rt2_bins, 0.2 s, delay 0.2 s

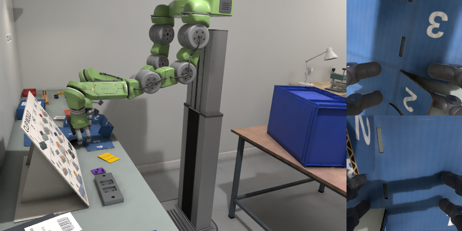R 550 -68 20, 14 2 -99, -7 100 1, 87, tips 19 -52 147, 18 52 147, -18 52 146, -18 -52 147. L 581 129 22, -7 -35 -93, -21 92 -33, 48, tips 18 32 131, 18 -32 131, -18 -32 130, -18 32 131. Base. Camera 683 1350 505, -40 -87 -29, -92 40 5

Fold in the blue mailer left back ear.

0 128 128 128 128 128 128 63 128 128 128 128 128 128 128 128 128 128 128 128 134 113 138 119 116 119 158 128 128 128 128 128 128 128 128 128 128 128 128 128 128 128
